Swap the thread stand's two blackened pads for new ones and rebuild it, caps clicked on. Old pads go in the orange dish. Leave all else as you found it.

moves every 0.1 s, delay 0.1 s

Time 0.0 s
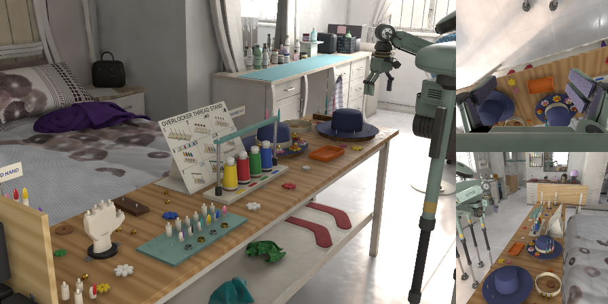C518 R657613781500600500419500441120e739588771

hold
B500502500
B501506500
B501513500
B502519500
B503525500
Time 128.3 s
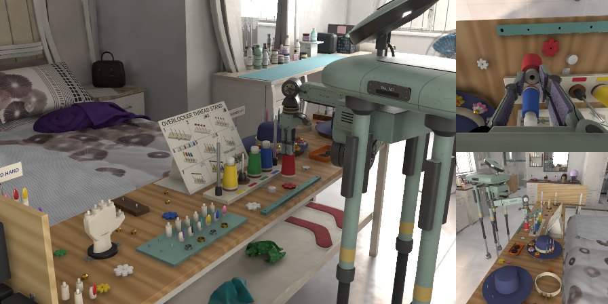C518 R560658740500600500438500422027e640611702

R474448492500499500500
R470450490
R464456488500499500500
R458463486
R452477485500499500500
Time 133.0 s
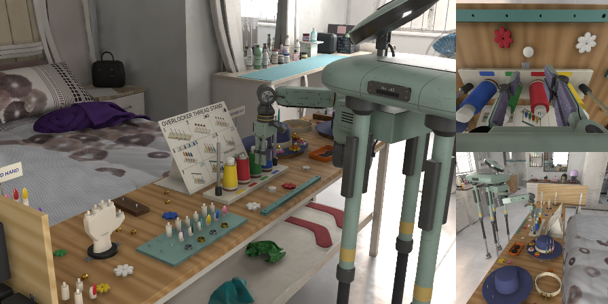C518 R536667715500600501441501420046e627612708

R514539496
R509528497
R505514498
R501505499
R500500500
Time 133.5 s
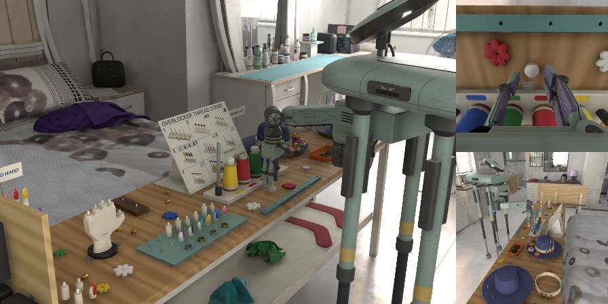C518 R542682713500600500441500420046e632618707

hold
R500501501500500500496
R500507501
R500514500
R500517500
R500516500500500500479
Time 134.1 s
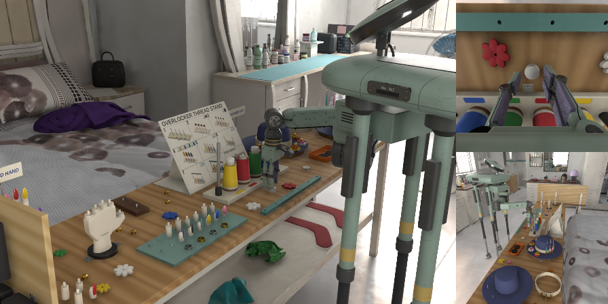C518 R542686714500600500441501420042e631620707

R500510500
R500504500
hold
hold
R501501500
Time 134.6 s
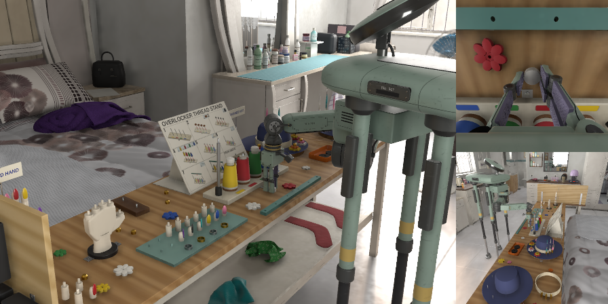C518 R542689714500600500441500420031e631621707

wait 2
R500501500
R500500500
R500497500
R500491500
R498477501
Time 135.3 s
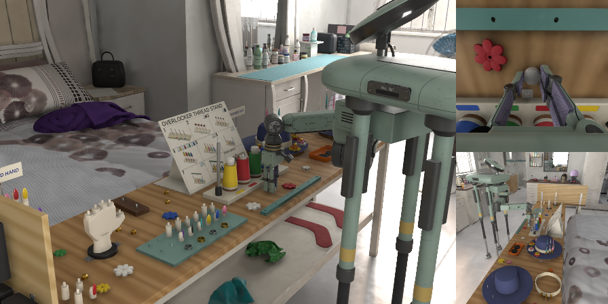C518 R542688714500600500441500420030e631621707

R495464502
R489456503
R484454504
R479452505
R476455504
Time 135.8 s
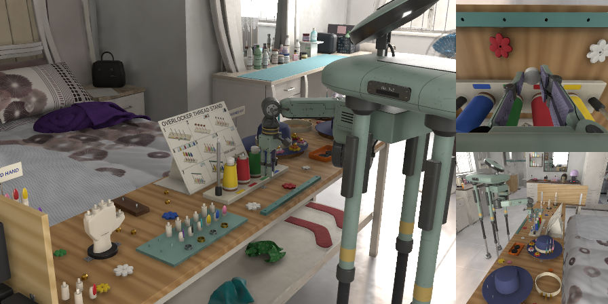C518 R538671715500600500441500420030e628612708

R471459506
R467465509
R463477515
R463488519
R471500517
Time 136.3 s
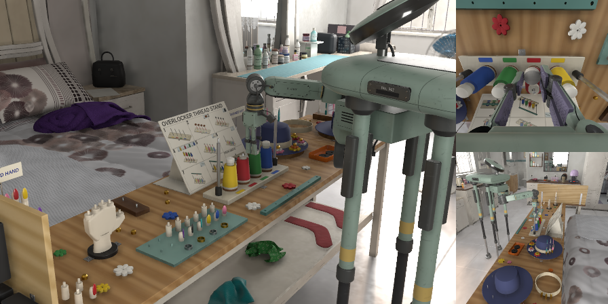C518 R522651719501600500441500420030e611602711

R482507512
R493507505
R498503502
hold
hold
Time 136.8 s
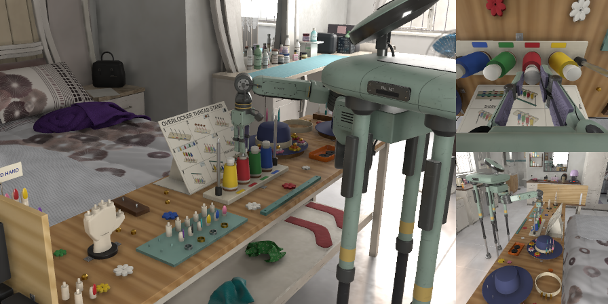C518 R514653724500600500441500420030e602603712

R500502500
R500505500
R500508500
R500510500
R500510500
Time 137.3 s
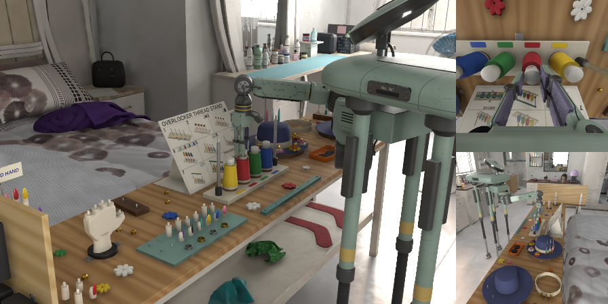C518 R514655724500600500441500420030e603604713

R500510500
R500510500
R500513500
hold
R500511500
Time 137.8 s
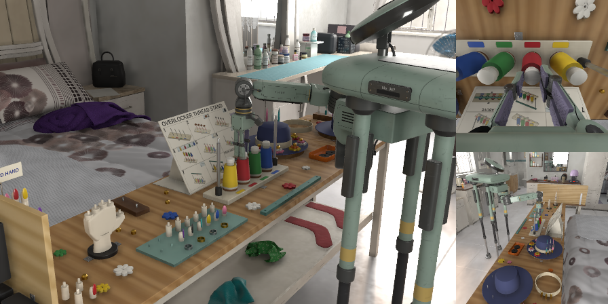C518 R514657724500600501441501420030e603605713

R500506500
R500500500
R500499500
hold
hold
R500499500499500500510
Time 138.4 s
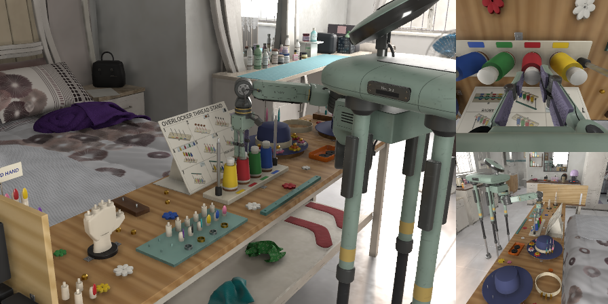C518 R514657724500600501441501420030e603605713

hold
hold
hold
hold
hold
R500498500
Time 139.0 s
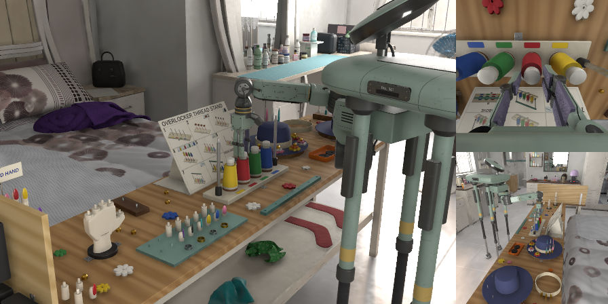C518 R514657724500600500441500420040e603605713

R500494500
R502486499501503500500
R507477496501507500500
R516477490500514500500
R526487484499521500500
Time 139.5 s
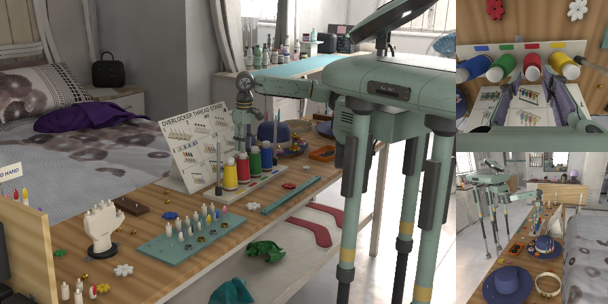C518 R515650723500600501435501424040e604602712

R534501480500527500500
R536513480500531500500
R535521481499534500500
R533526485499536500500
R531529488499536500500
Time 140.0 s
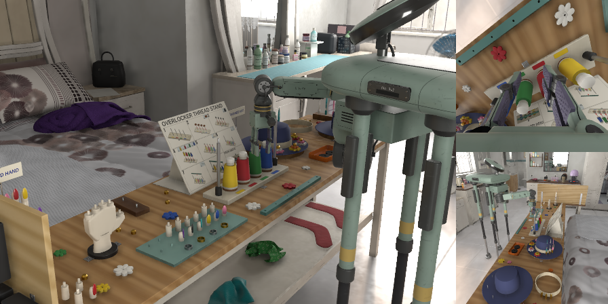C518 R534655713500600501404500473040e624599706

R529530489499535500500
R529531489499535500500
R530532489500535499500
R532533488500534499500
R534533486500533500500
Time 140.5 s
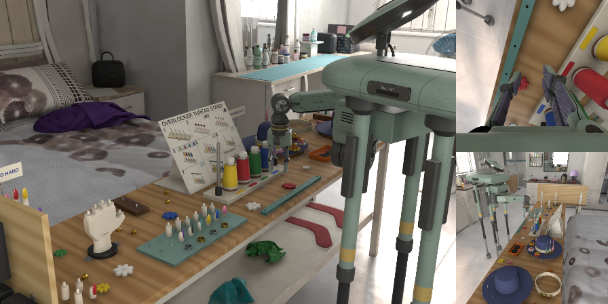C518 R548670708500600500404500529040e636601701

R532530486500527500500
R524523489500516500500
R514515494499508500500
R506507498
hold
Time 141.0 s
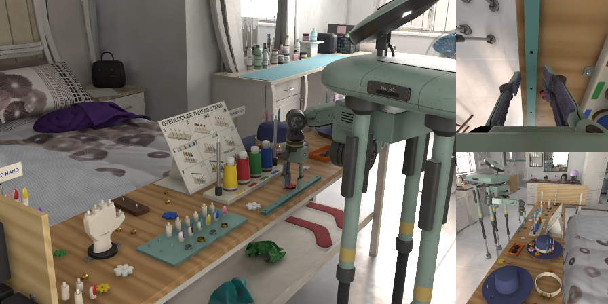C518 R561682703500600500420500559040e649604694

R500500500
hold
R500504500500500500496
R500510500
R500515500
R500516500
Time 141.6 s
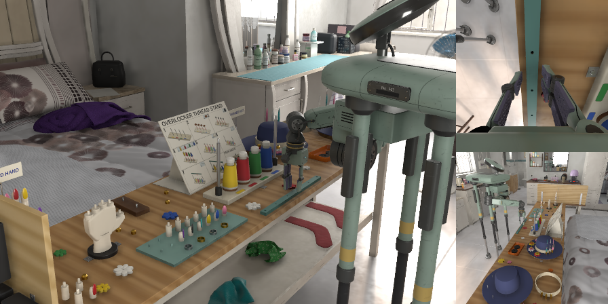C518 R561686703500600499420501559036e649606695

R500512500
R500507500
hold
hold
R500500500500500500481
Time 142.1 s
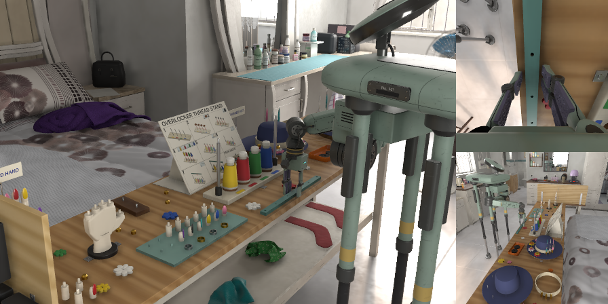C518 R561690703500600499420500559036e648608695

hold
hold
hold
hold
hold
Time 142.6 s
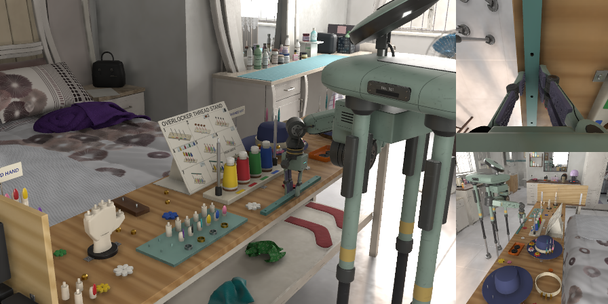C518 R561690703500600499420500559024e648608695

hold
hold
R501496500
R500490500
R497475502
R494461505
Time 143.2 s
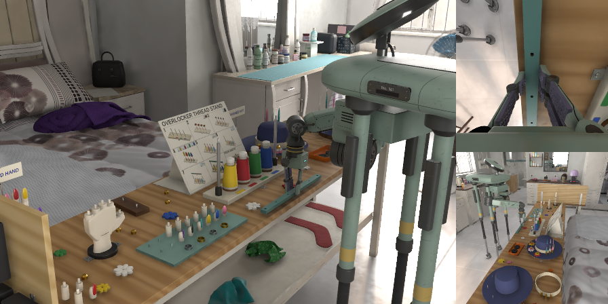C518 R560685703500600499420500559024e648605695

R490451508
R485446511
R481446514
R478448516e479487510
R476450517e476496514
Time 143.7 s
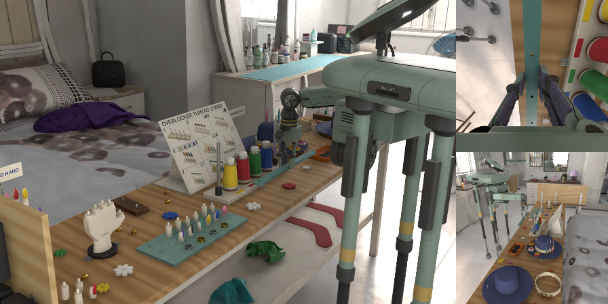C518 R554661708500600499420500559024e644596695

R475451518e473492513
R473453520
R470454522
R466461524
R462465528
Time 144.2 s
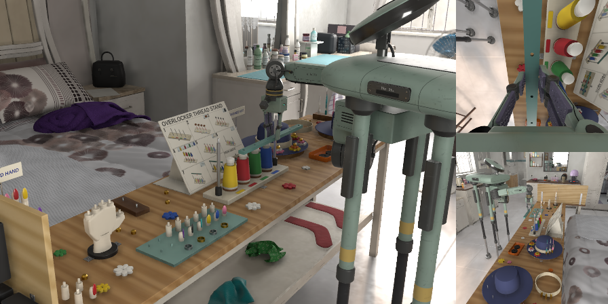C518 R540636718500600499419501559024e629590700

R460475529
R459482530
R469495523
R479504516
R490506509
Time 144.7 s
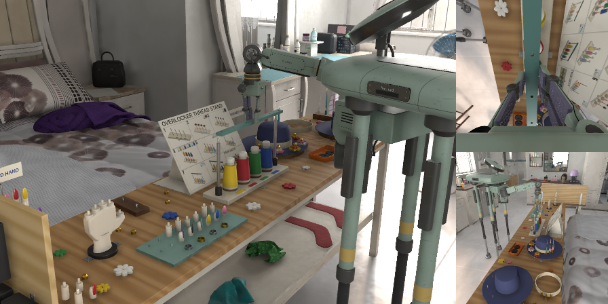C518 R521627731500600499419501559024e606586706

R497503503
hold
hold
R500502501
R500505501
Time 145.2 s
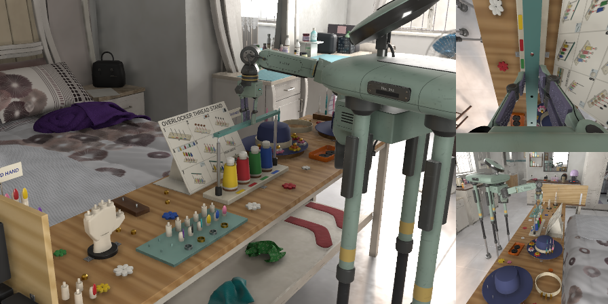C518 R520628732500600499420500559024e604587706

R500508500
R500510500
R500512500
R500513500
R501509500
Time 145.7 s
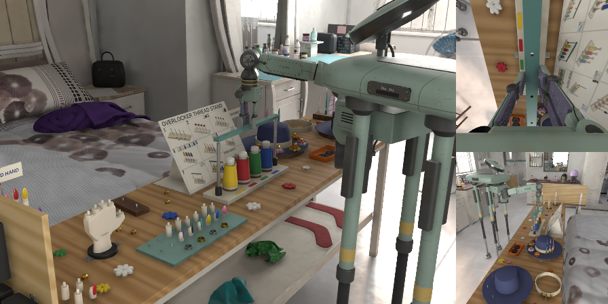C518 R520633732500600499420500559024e605588707

hold
hold
hold
R500500500500500500510
hold
hold
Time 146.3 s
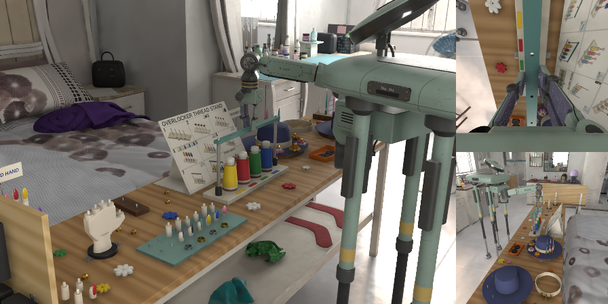C518 R520634732500600499420500559026e605589707

hold
R499499500
R499496500
R500491500
R503480498
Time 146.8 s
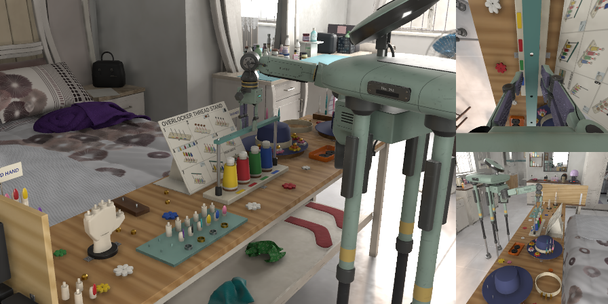C518 R520634732500600499420500559034e605589707

R506470495500500500540
R514471490500500500540
R523477484500500500540
R532486477500500500540
R537492472499500500540
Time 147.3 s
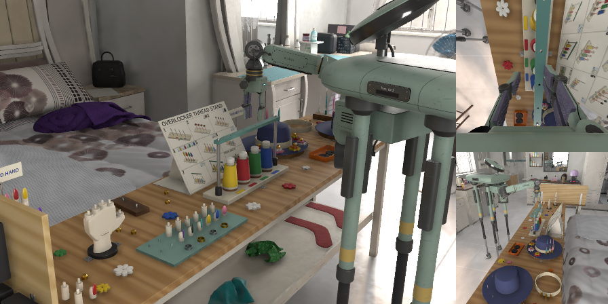C518 R527621727500600500420500559051e613583703

R539496471499500499534e541495484
R538498472
R529500479
R520502485
R510502492
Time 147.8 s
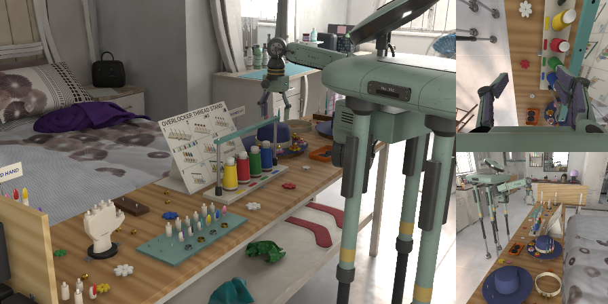C518 R544619714500600500420500559090e630582696

hold
hold
hold
hold
hold
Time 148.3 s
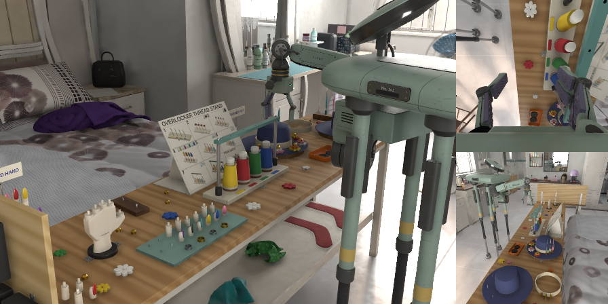C518 R546620713500600499419501559090e631582696

hold
hold
hold
hold
hold
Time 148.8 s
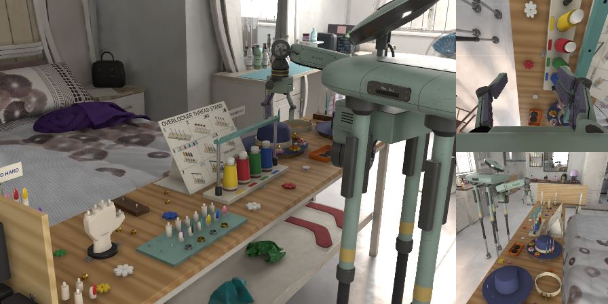C518 R546620713500600499419501559090e631582696

hold
hold
hold
hold
hold
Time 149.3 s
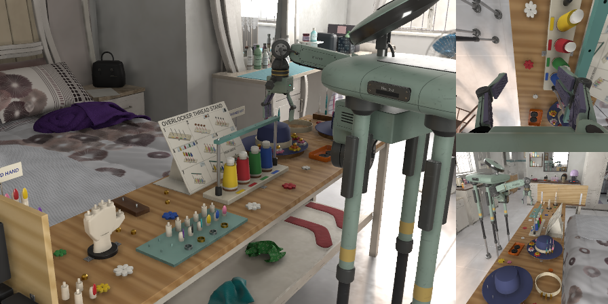C518 R546620713500600499419501559090e631582696

done
